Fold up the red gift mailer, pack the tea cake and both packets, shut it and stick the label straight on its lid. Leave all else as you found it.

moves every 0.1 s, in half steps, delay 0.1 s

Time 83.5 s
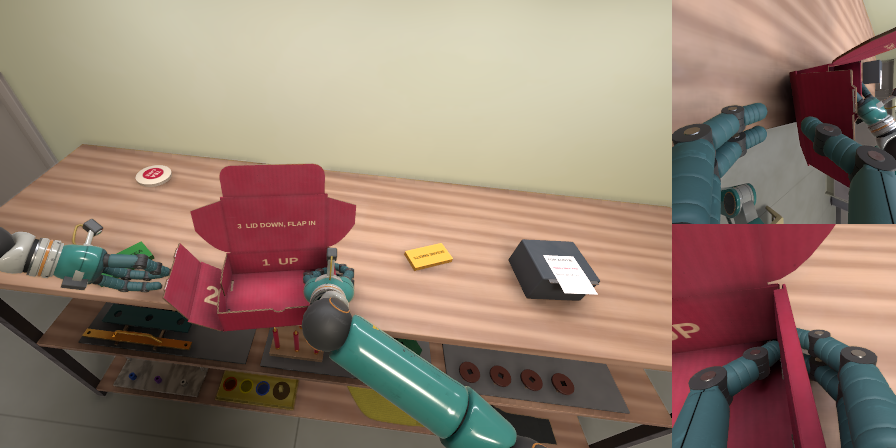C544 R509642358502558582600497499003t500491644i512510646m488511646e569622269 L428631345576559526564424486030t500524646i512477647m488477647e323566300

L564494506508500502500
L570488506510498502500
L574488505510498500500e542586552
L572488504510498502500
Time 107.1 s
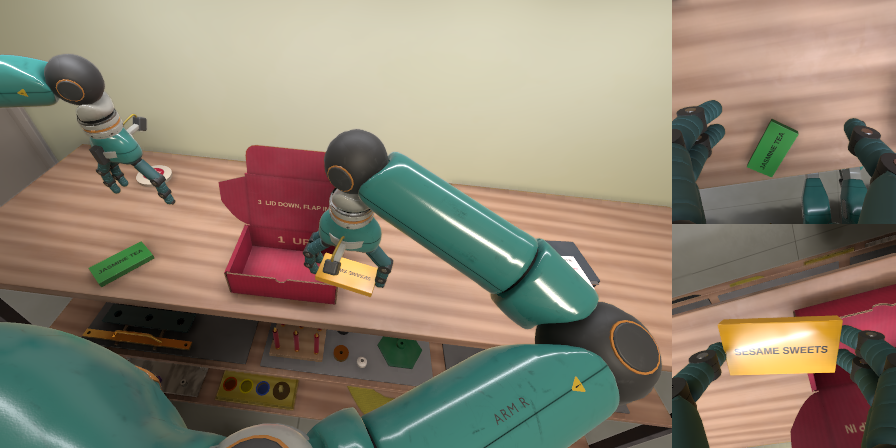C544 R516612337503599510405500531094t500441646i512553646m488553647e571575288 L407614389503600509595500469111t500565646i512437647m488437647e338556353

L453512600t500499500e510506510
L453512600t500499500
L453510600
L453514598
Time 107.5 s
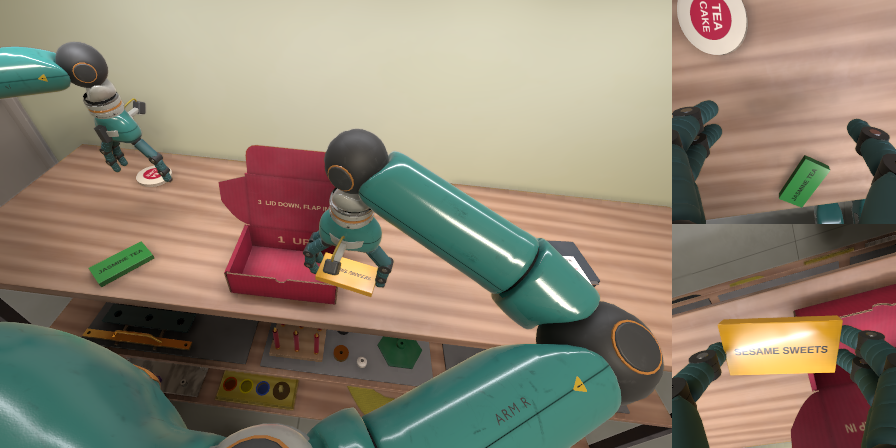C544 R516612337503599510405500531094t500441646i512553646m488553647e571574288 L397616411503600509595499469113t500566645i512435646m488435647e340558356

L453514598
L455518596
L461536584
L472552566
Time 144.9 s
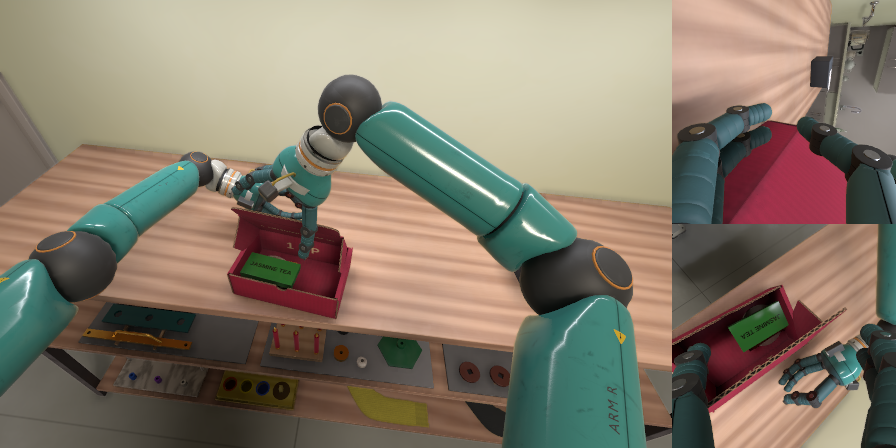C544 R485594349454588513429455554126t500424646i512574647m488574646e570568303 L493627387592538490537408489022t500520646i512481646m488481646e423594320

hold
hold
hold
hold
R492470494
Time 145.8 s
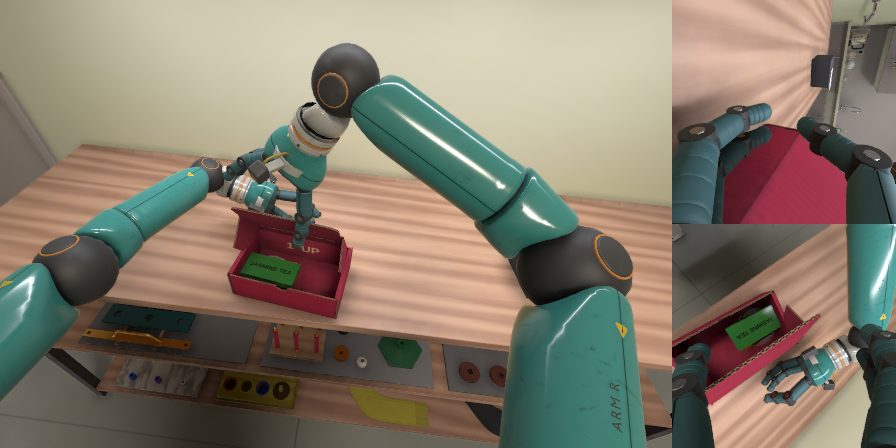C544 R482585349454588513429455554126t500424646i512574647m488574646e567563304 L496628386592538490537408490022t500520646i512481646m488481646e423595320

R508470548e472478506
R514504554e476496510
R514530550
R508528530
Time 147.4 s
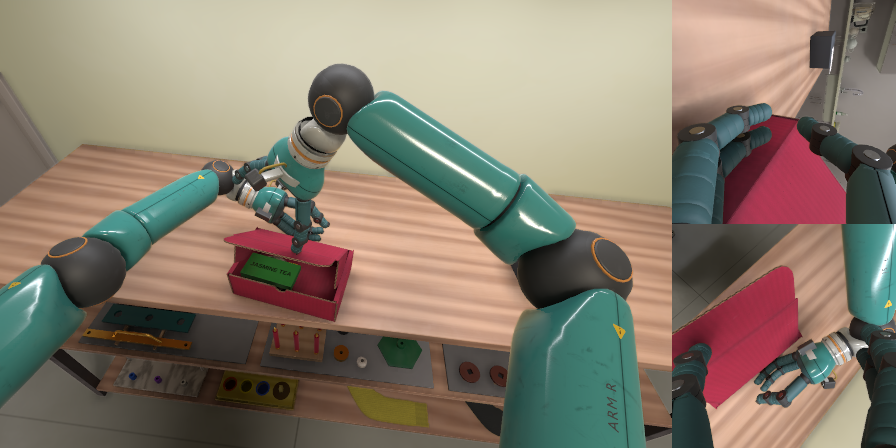C544 R483593350456588518436455563126t500426646i512574647m488574646e569566303 L501628378591537480535407486022t500520646i512481646m488481646e425595320

R496522484
Re506498496
hold
hold
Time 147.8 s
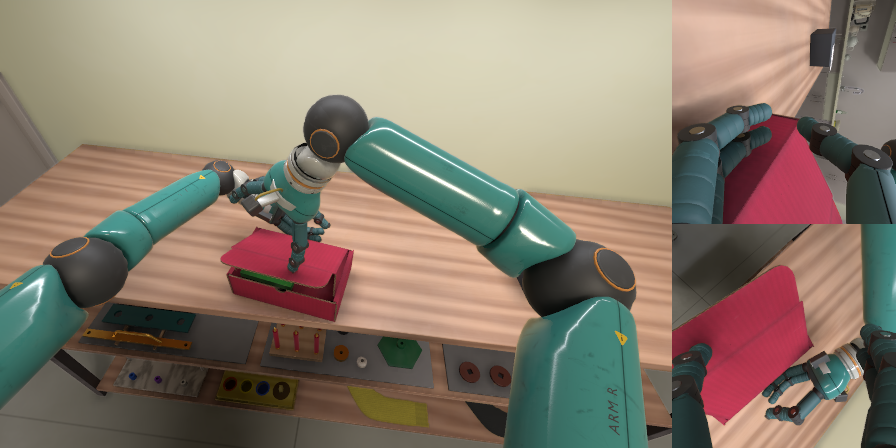C544 R482598346456588518436456563126t500426645i512574647m488574646e571568303 L501628378591537479535407486022t500520646i512481646m488481646e426595320

Rt500498500
hold
R498504498 L500500500
R496524484500502500500 L504500494500502500500
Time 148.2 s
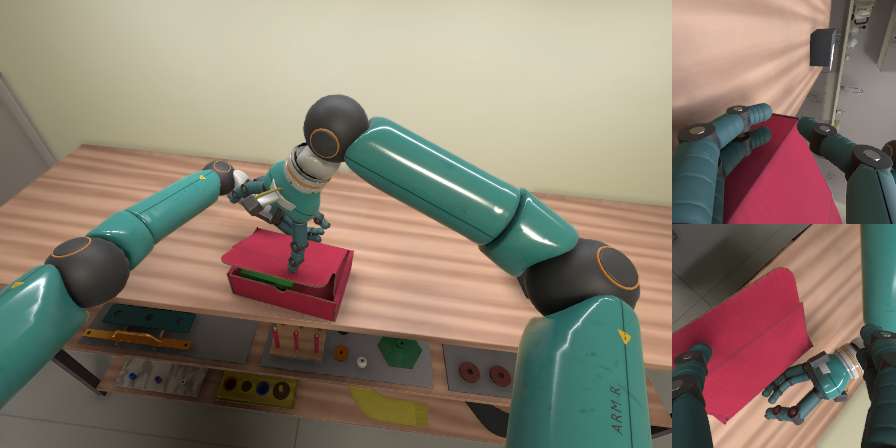C544 R482598346456588518436456563126t500425646i512574647m488574646e571568302 L501628378591537479535407486022t500520646i512481646m488481646e427595320

R494546472500506500500 L508500490
R494560470 L508502490500504500500
R494570476t500499499 L506502494
R498574484502500504500
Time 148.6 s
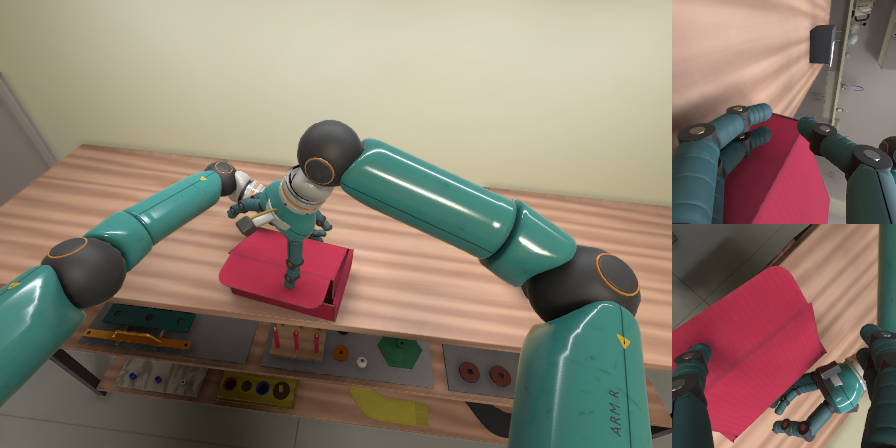C544 R481605341457588519438456565126t500425646i512574647m488574646e573571302 L502628376590537477534407485022t500520646i512481646m488481646e426595320

R502572490504498508500
R506562496506498516500
R512550504508498522500e546544470
R516542514508498524500t500502501
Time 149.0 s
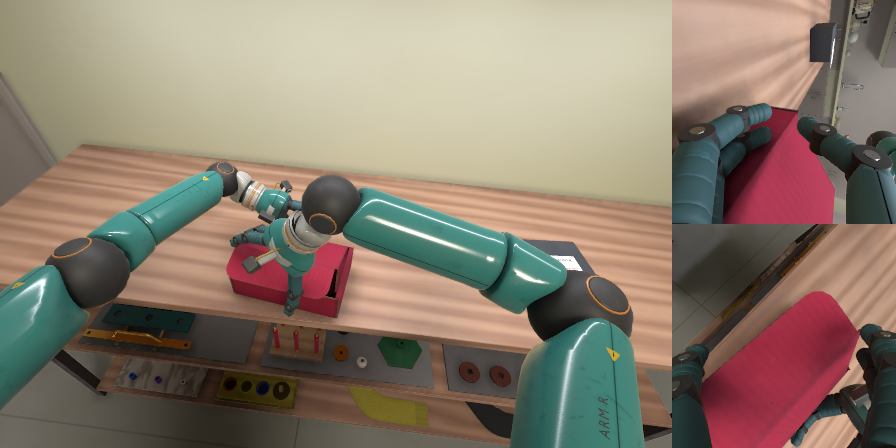C544 R481619339453586520440452564126t500423644i512574647m488574646e577580300 L503628376590537477534407485022t500520646i512481646m488481646e427595320

R518534522508498520500 L500500498
R514520514504498514500
R504506498i500496502
R494492474i500495502
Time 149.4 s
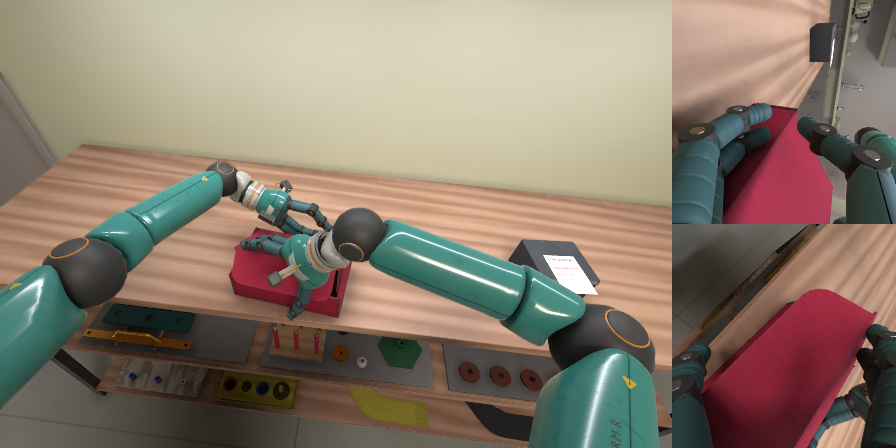C544 R483625341441577523447441561126t500425645i512578645m488574646e584587295 L503628376590537477534407485022t500520646i512481646m488481646e426595320

R488478456i500494502
R486460456498500500500i500494502 Lm500500501
R488444468494500498500i500497501
R492432486490500494500i500501500
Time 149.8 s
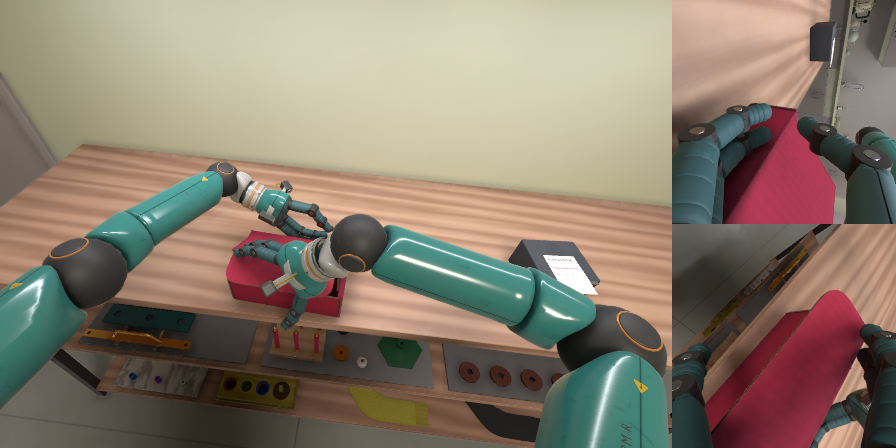C544 R481620334440577523448441562126t500425645i512573647m488575646e585585294 L503628376590537477534407485022t500520646i512481646m488481646e425596320

R496426502488500492500
R496436508488498494500e478458516 Lm500500499
R498454508490498496500e480464512
R500476506e490484506
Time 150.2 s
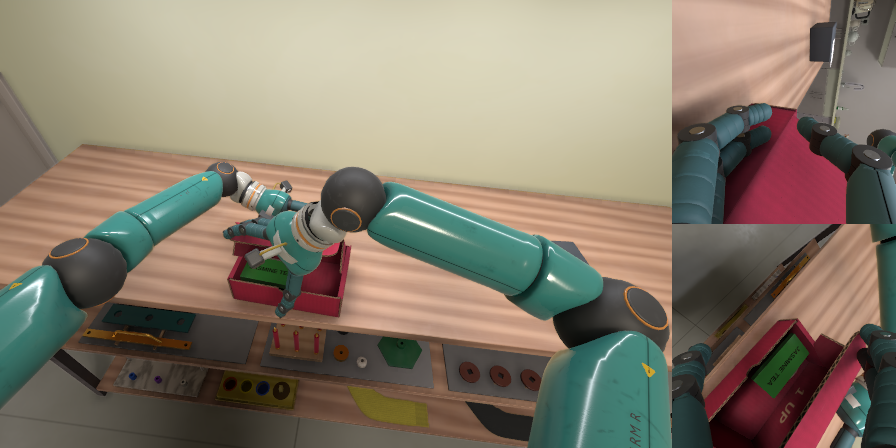C544 R480606333444581516445449566126t500425645i512574647m488574646e581576297 L503628376590537477534407485022t500520646i512481646m488481647e425595320

hold
hold
hold
R506484516490498502500 L498498502500496500500
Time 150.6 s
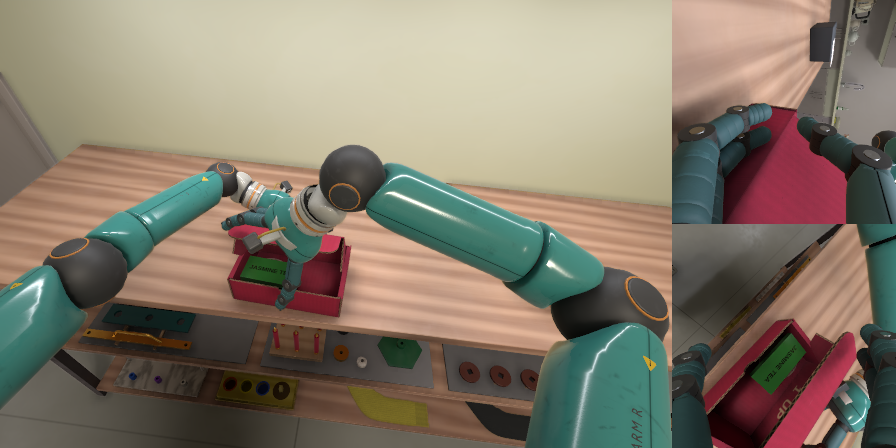C544 R480603333445582514444451567126t500425645i512574647m488574646e580574298 L503628376590537477534407485022t500520646i512481646m488481646e426596320

R512466530480494504500 L496498502500490500500
R512458536476490504500 L492500502500488500500
R512460536478490504500 L494500500500488500500
R514466538480490504500 L496498500500492500500
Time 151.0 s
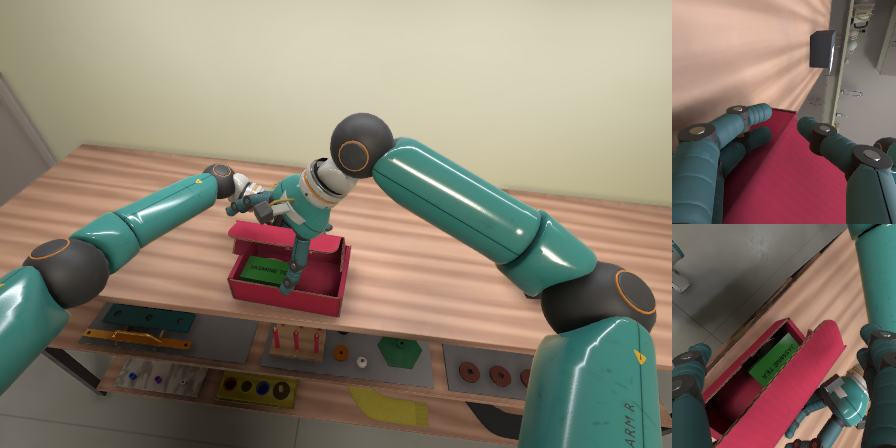C544 R482597338442582502442457570126t500425645i512574647m488574646e576573300 L502628376591537482535407487022t500520646i512481646m488481646e417597320

R514476538482492504500 L496498500500494500500
R510490536488496502500
R506506530494498502500
R502518516
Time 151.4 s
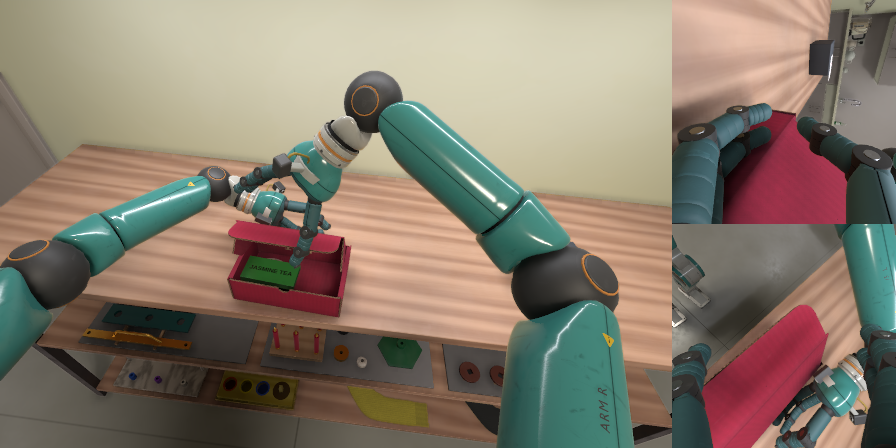C544 R485592346441580489439465571126t500425645i512574647m488574646e569572304 L501628376592537486536407489022t500520646i512481646m488481646e412597320

R500524502
R500532492
R500536490
R500524494
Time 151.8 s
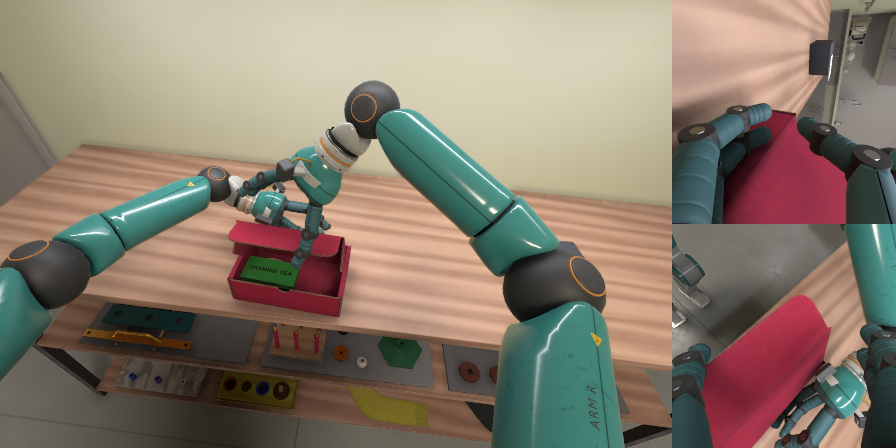C544 R485596347440579487439465571126t500425645i512574647m488574646e569575304 L501628376592537486536407489022t500520646i512481646m488481646e412597320

R500508500
hold
hold
R500518498e508500496
R500536498502500500500e512508494
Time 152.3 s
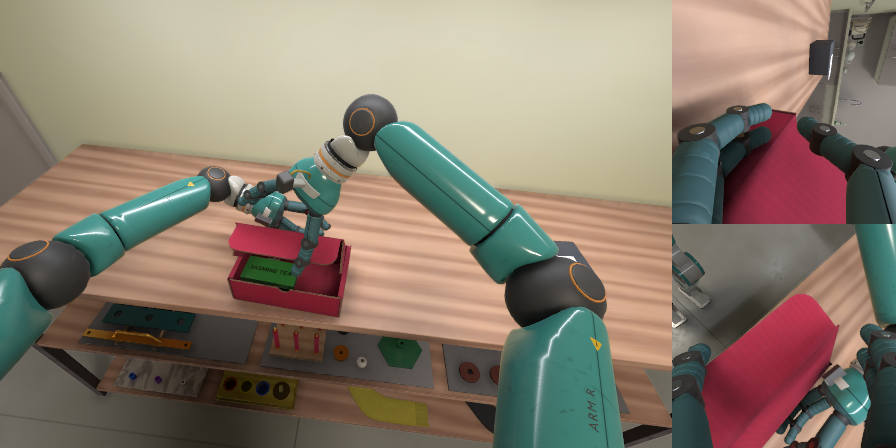C544 R485599346440579488439465572126t500425645i512574647m488574646e570577304 L501628376592537486536407489022t500520646i512481646m488481646e412597320

R500542500e510520494
R500540502504502500500
R500540504508500500500
R502538508512500498500t500501501 Lm500500501
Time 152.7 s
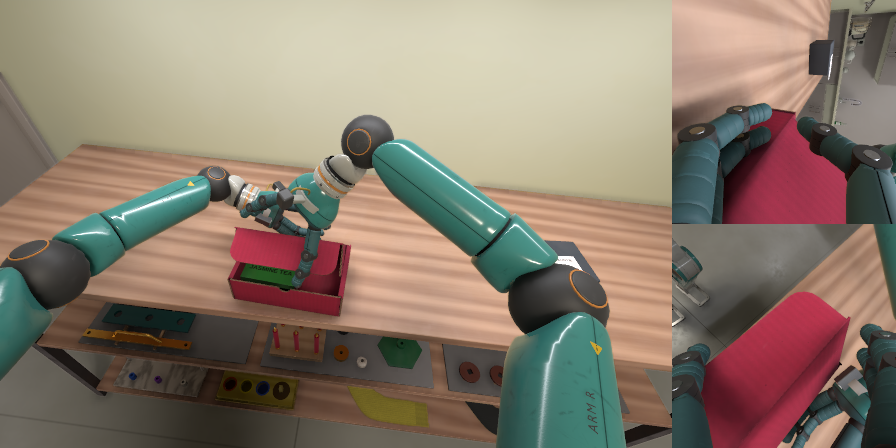C544 R484607346441580489440465572126t500424645i512574647m488574646e572579303 L501628376592537486536407489022t500520646i512481646m488481646e412597320

R502532512518498498500
R502526514522498498500t500502501
R502520514526500496500
R502516514528500496500t500503501
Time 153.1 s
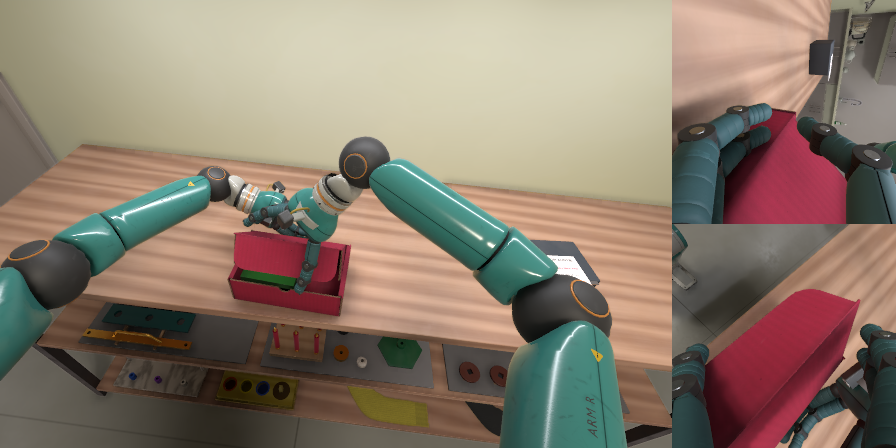C544 R485614348442581498439458567126t500423645i512574647m488574646e574582302 L501628376592537486536407489022t500520646i512481646m488481647e412597320

R500510510520498498500
hold
R500500502t500502501 Lm500501499
hold
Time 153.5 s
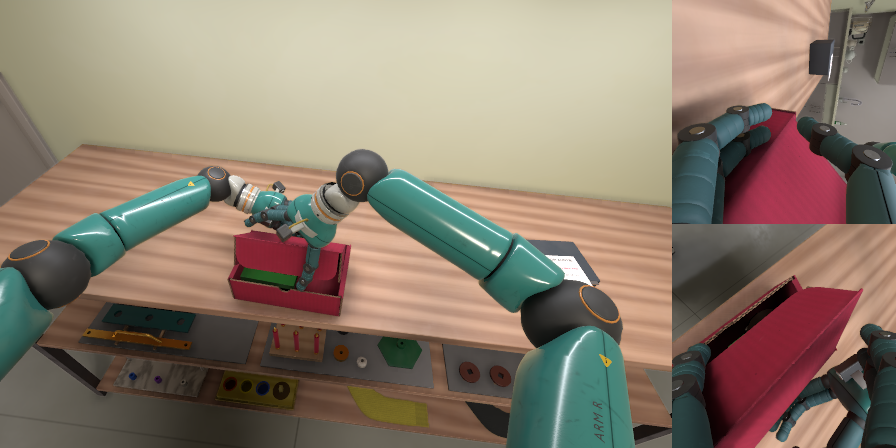C544 R485616350444582509438451561126t500424645i512574647m488574646e576583300 L501628376592537486536407489022t500520646i512481646m488481647e412597320

R500500500500500500500t500506501i500496500m500495501
R498506498502500490500t500513500i500488500m500487500
R496512496506500480500i500488500
R496514496506500476500t500507501i500499500m500500501
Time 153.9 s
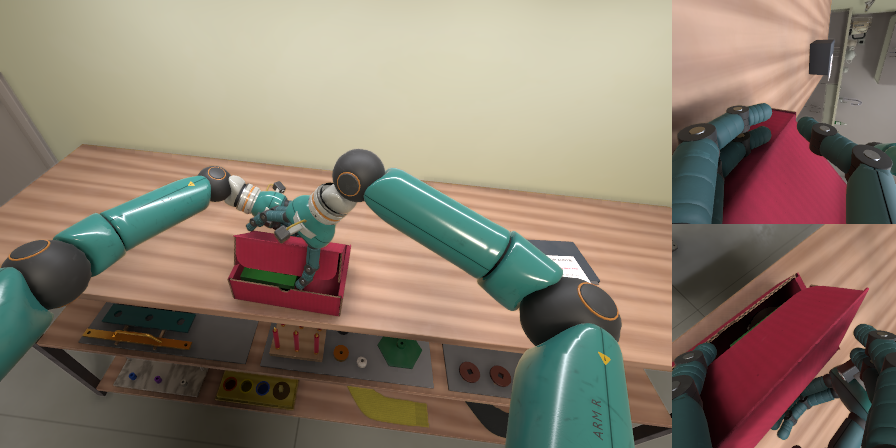C544 R485617350448585510436453560116t500432646i512566647m488565647e575582301 L501628376592537486536407489022t500520646i512481646m488481646e412597320

R498512496506500476500t500508504i500496503m500497503
R498514494504500478500t500521505i500482505m500485504
R498514494500500478500t500531503i500468505m500474503
R496516496498500476500t500526502i500469504m500479502
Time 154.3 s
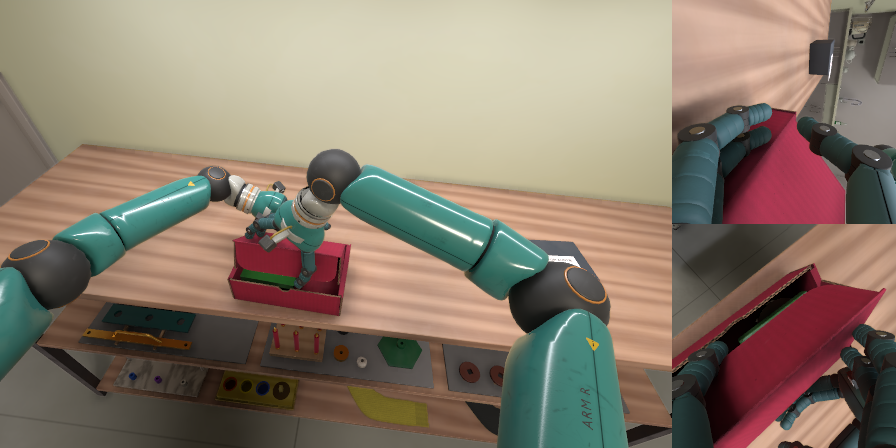C544 R485619349462591514429461559099t500444649i512565648m488556650e571578303 L501628376592537486536407489022t500520646i512481646m488481646e412597320

R496514496496500476500t500521497i500476500m500485499e464474516
R496516492494500474500t500509497i500483499m500494498e462480516
R496522488492500472500t500501497i500486499m500499498e454484518
R494528484492500468500t500503497i500482499m500494497 Lm500500501
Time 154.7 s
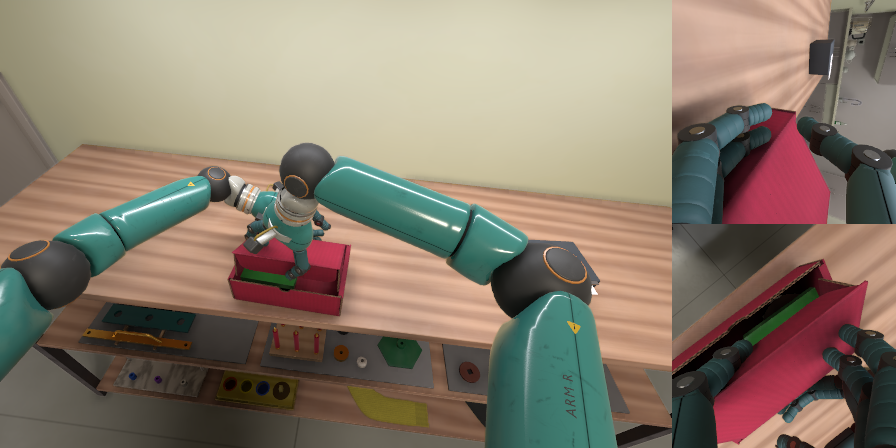C544 R484620348476596515426472561071t500462648i512556648m488544650e565574306 L501628376592537486536407489022t500520646i512481646m488481646e412597320

R492532480492500464500t500504497i500480499
R490538476494498460500t500507497i500476500m500489497
R490544474494498458500t500503498i500477501m500491498 L500502502
R492552474492498458500t500501499i500477502m500493499
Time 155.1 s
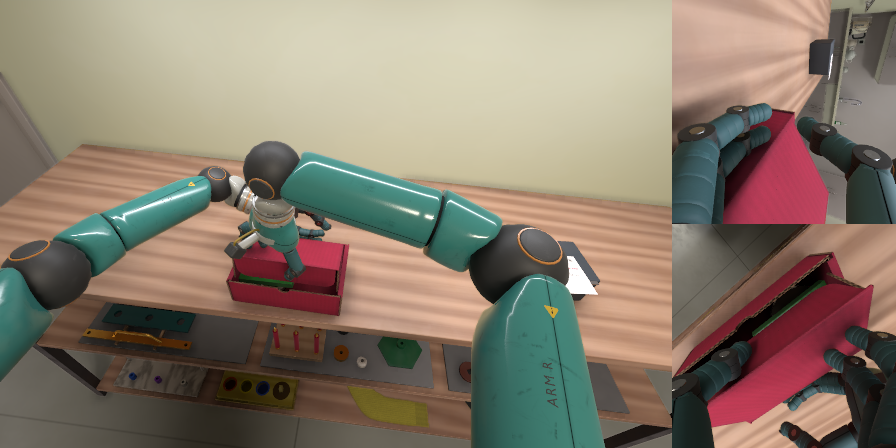C544 R483619347493598519425482564072t500463646i512560643m488543647e557569308 L502628376592537486536407489022t500520646i512481646m488481647e412597320

R494558474490496460500t500499500i500478504m500495500
R496566476486494468500t500498500i500478504m500496500 Lm500501499
R498502504500500500500t500498500m500496500 L498502504
R498502506498498500500t500498500i500477505
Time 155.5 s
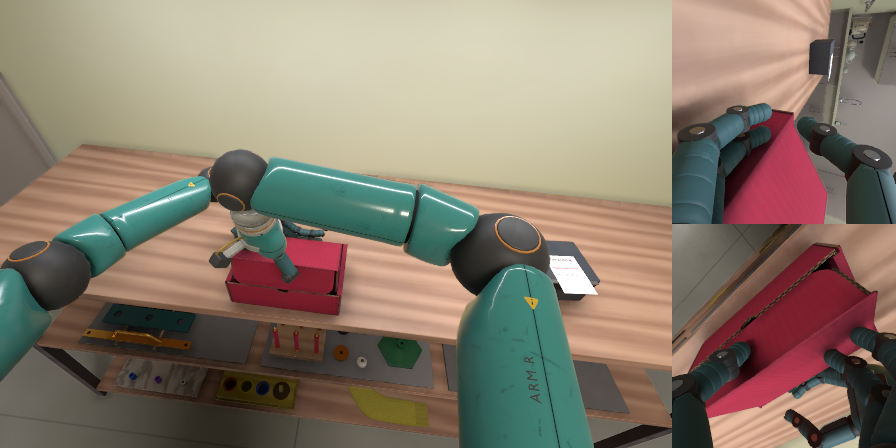C544 R483619345503597524427486567075t500461645i512563642m488544647e551566309 L502628376592537486536407489022t500520646i512481646m488481647e412597320

hold
hold
R500514496
R500514496
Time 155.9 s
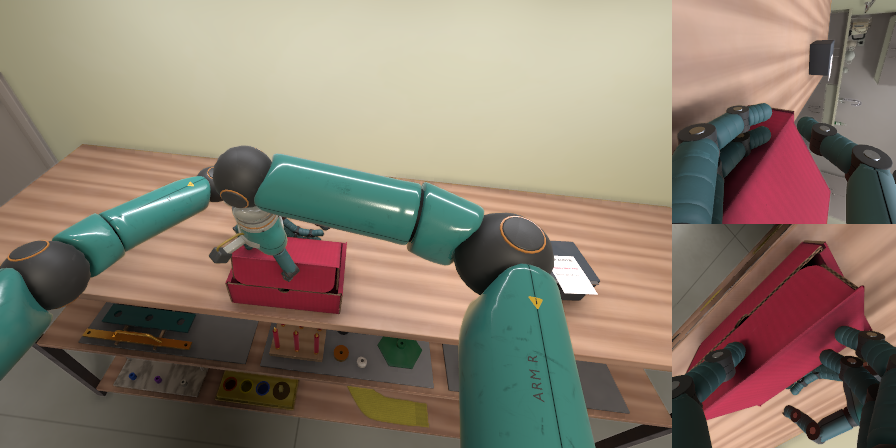C544 R482617346501597525428483567072t500457645i512552645m488540647e553566309 L501628376592537486536407489022t500520646i512481646m488481647e412597320

R502512496 L500502500
R502510496
R502508498
R500506498
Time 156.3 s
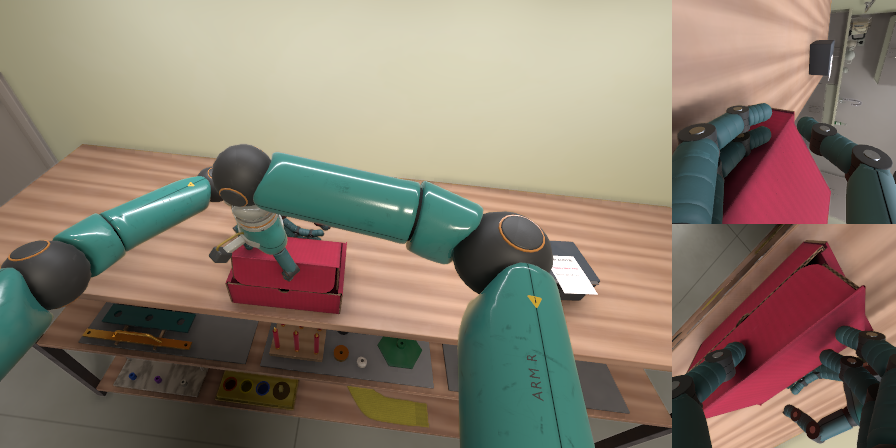C544 R483617346502597525427484567072t500457645i512552645m488540647e552566309 L501628376592537486536407489022t500520646i512481646m488481646e412597320

hold
R500504498496498496500
hold
R500504498
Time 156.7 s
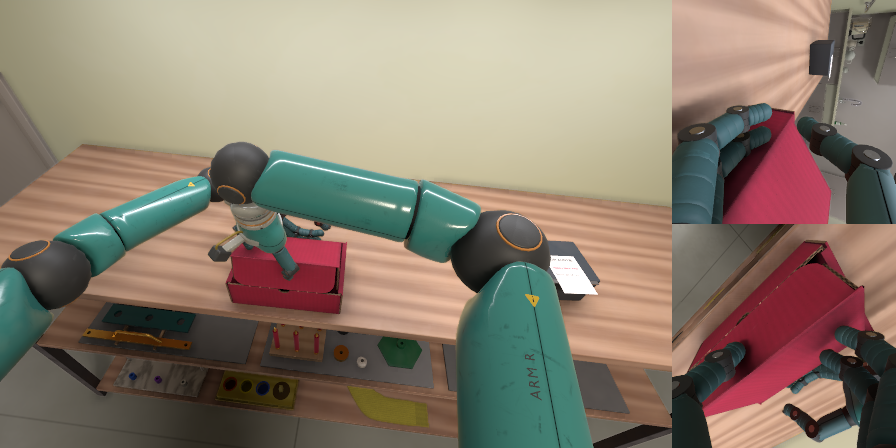C544 R483617346503597524427486567072t500456645i512552645m488540647e552566309 L501628376592537486536407489022t500520646i512481646m488481646e412597320

Rt500502500i500489501m500501500
Ri500490501
R500504498t500499500i500493501m500504500 L494500500500496500500m500500501
R500504500t500494500i500497501m500508500 L488500502500492500500
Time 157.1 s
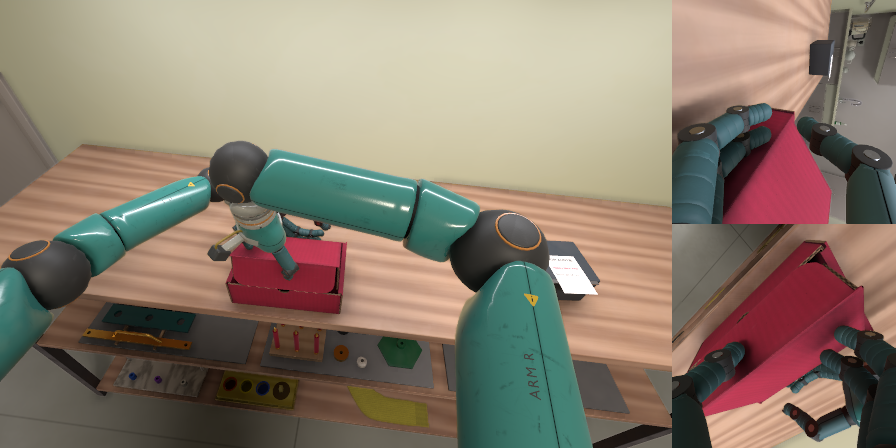C544 R482617346503597524427486567073t500456646i512551646m488541646e551565309 L501628376592537487536407489022t500520646i512481646m488481646e412597320

R498504502t500492500i500499501m500510500 L484502502500492500500
R496502504t500493500i500500501 L488502500500492500500
R496504504t500495500 L492502500
R498504504t500497500 Lm500500499
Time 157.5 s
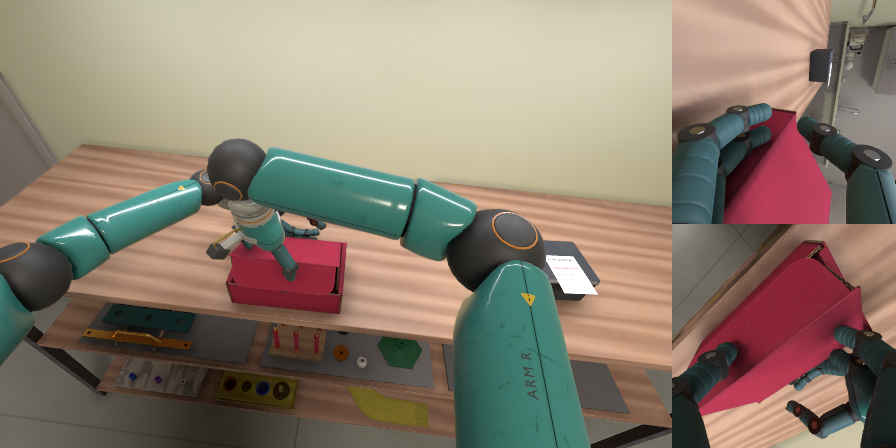C544 R482616347504597523427487567085t500448645i512551647m488550647e550565309 L499628377592537492537407491022t500520646i512481646m488481647e406598319

Rt500498500 Lm500500499
hold
Ri500499500
hold
R500502502t500501500
R500502506 Lm500499500
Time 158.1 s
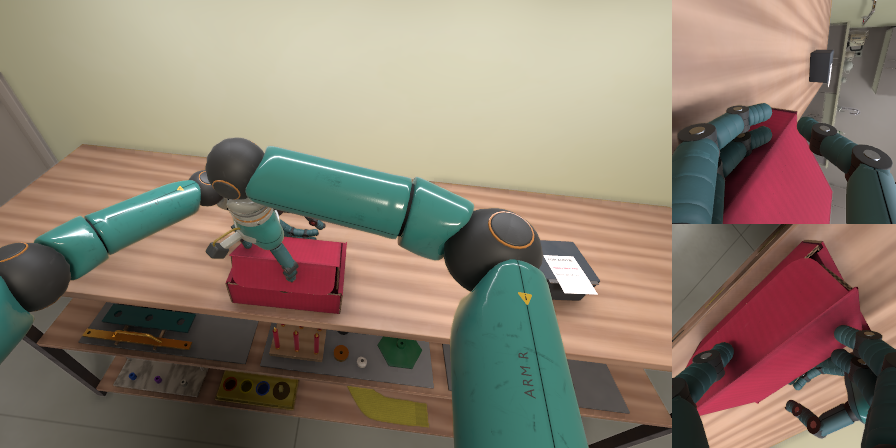C544 R482616347504597523426487567088t500446645i512552647m488551647e550565310 L499628377592537492537407491022t500520646i512481646m488482646e405598319

R502500508t500502500i500499500
R502500510
R502500510t500503500 L500500500m500499500
Rt500504501
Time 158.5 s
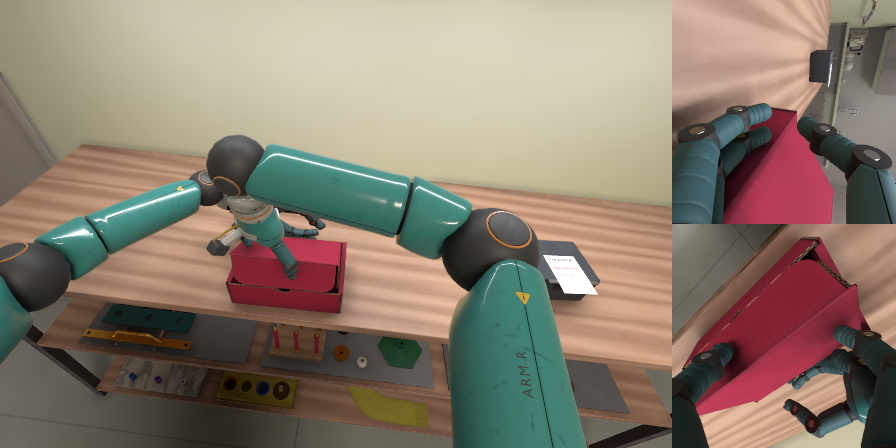C544 R482616348504597523427488567088t500445645i512551647m488551647e549565310 L499628377592537492537407491022t500520646i512481646m488481646e405598319

hold
hold
Rt500505501
hold
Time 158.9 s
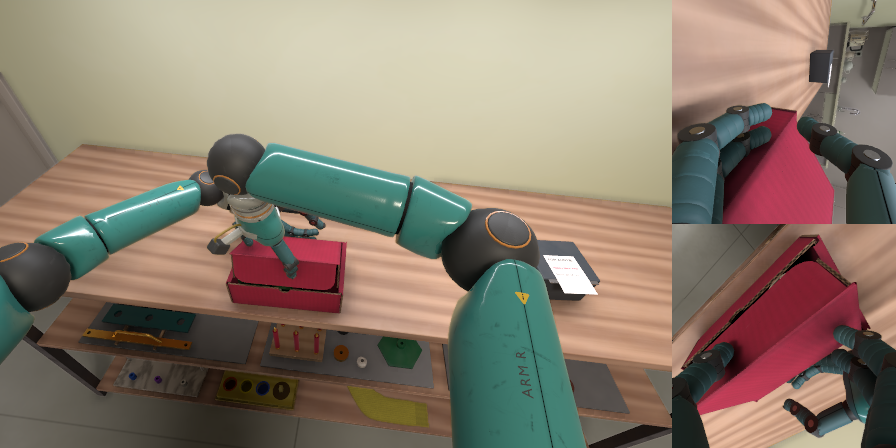C544 R482616349504597523427488567088t500446646i512551647m488551647e549565310 L499628377592537492537407491022t500520646i512481646m488481646e405598319

Rt500505500
R500502504t500505500
R500506504t500505500
R500508502t500505500 Lm500499501
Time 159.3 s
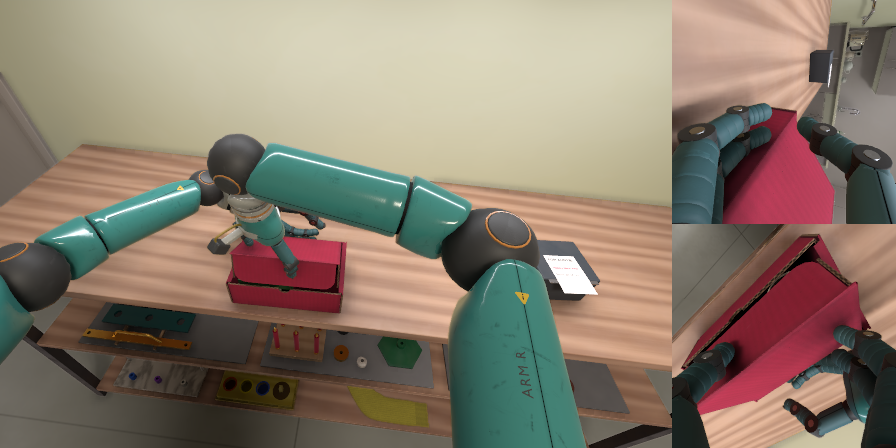C544 R482616349504597523427488567087t500447645i512551647m488551647e549565310 L499628377592537492537407491022t500520646i512481646m488481646e405598319

R500512500t500505500
R498514498
R498516494
R498520492t500505501
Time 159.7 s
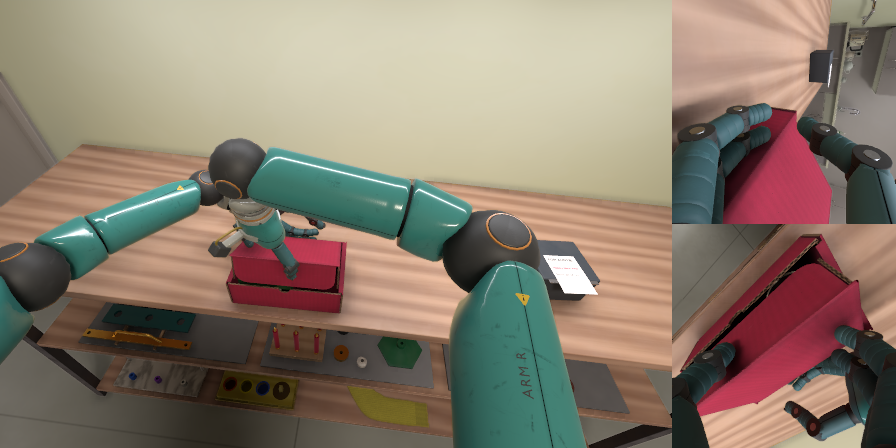C544 R482618349504597523427487567087t500448645i512552646m488551647e549566310 L499628377592537492537407491022t500520646i512481646m488481647e405598319

R498522490
hold
Ri500496501
Rt500502500i500494502 Lm500500499
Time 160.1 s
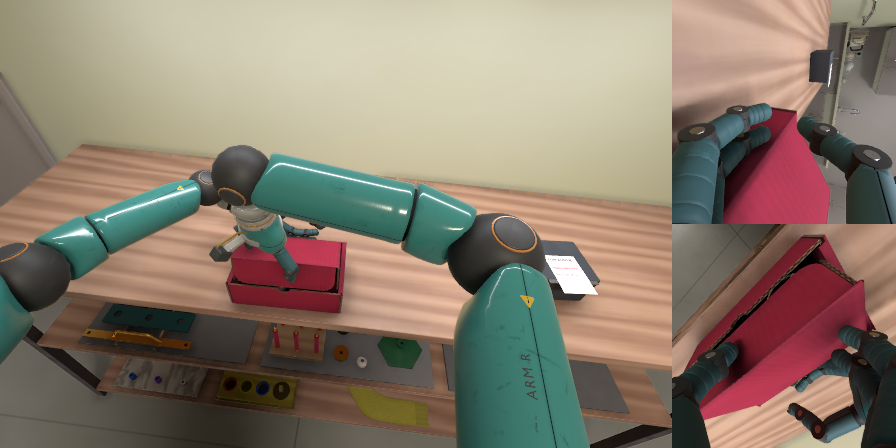C544 R482618348503597525428485567086t500450646i512555645m488551647e551567310 L499628377592537492537407491022t500520646i512481646m488481647e405598319

hold
Rt500501500i500493502
Ri500492502
Rt500501500
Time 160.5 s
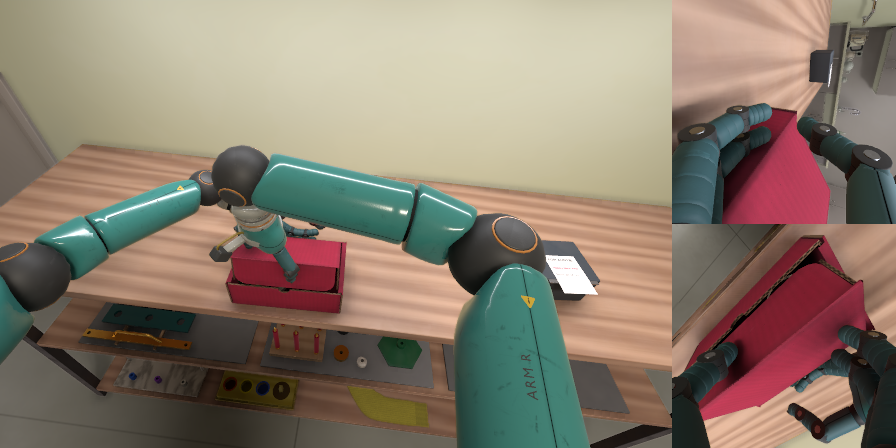C544 R482618348503597525428485567086t500449646i512555646m488551647e551567310 L499628377592537492537407491022t500520646i512481646m488481646e405598319

Rt500501500i500491502
Rt500501500 Lm500500501
Ri500490501
R498502496t500501500
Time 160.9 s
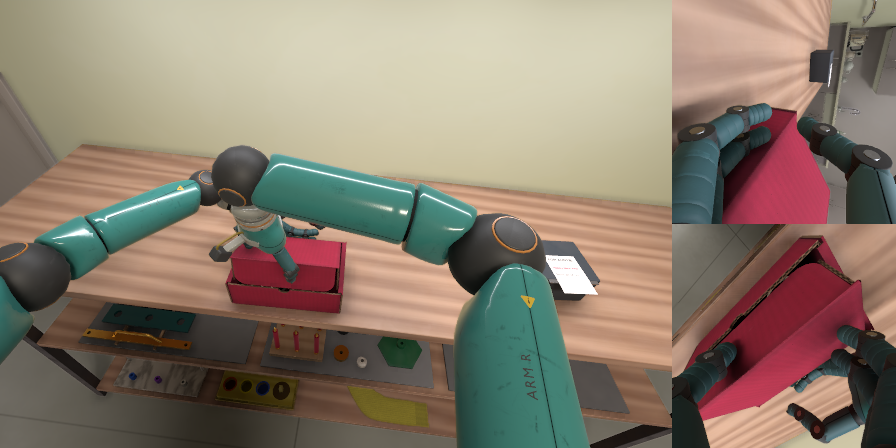C544 R482618348502597525428484567087t500448645i512554646m488551647e551567310 L499628377592537492537407491022t500520646i512481646m488481647e405598319

R500480494i500489501
R502460494
R504446496e498466496
R506440492e502464492
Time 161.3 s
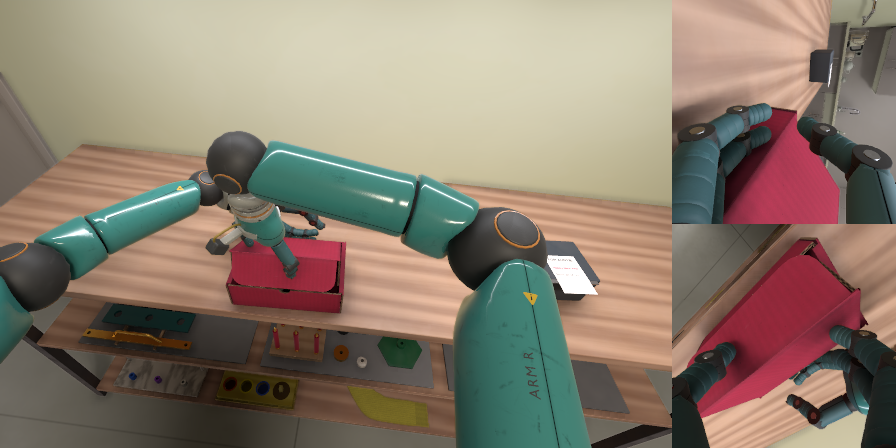C544 R482613347504597523427487567083t500448645i512546647m488551647e550565309 L498628377592537492537407491022t500520646i512481646m488481647e405598319

R504434488i500503500e498462492
R502436478502498498500t500499500i500506499e500460490 L490496508500498502500m500500499
R498444466504494496500i500507499e502466490 L478490516500498504500
R496462454510486492500 L458482520502498514500
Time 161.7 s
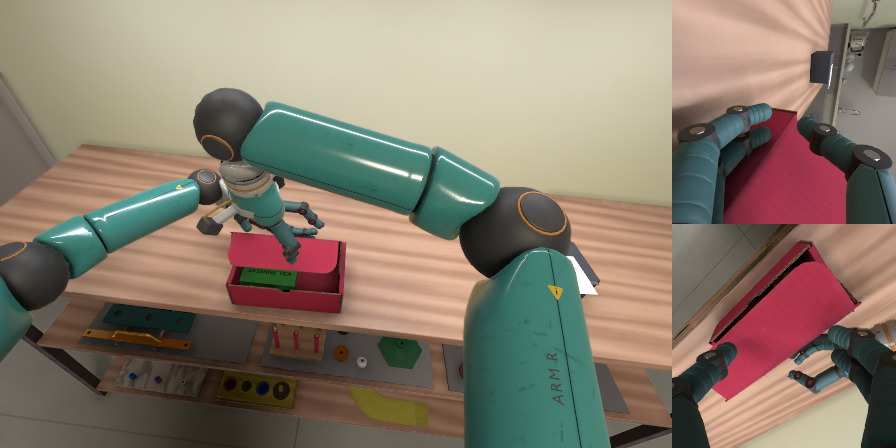C544 R483599343504597524426487565083t500449645i512547647m488551647e551556307 L497627378592538493537408491022t500520646i512481646m488481647e405597319

R498486446518478486500 L440480518506498526500
R498504444524474482500 L430474514508496532500
R500516444526470480500 L426476507508496536500
R500528450526468480500 L426476503508496538500
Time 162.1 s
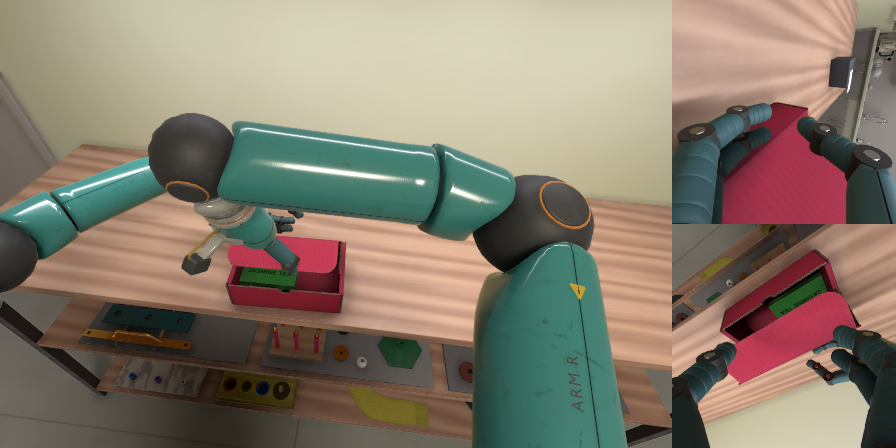C544 R483597332509592539415487550085t500448645i512550646m488551647e552552306 L484623381584555497554417489022t500520646i512481646m488481646e399588319

R500540460528468480500 L428478498508496540500
R500552476528470480500 L438486482506496534500
R500560492526470480500 L450496466506496526500
R500564504524470480500e490520510 L466508466504498516500
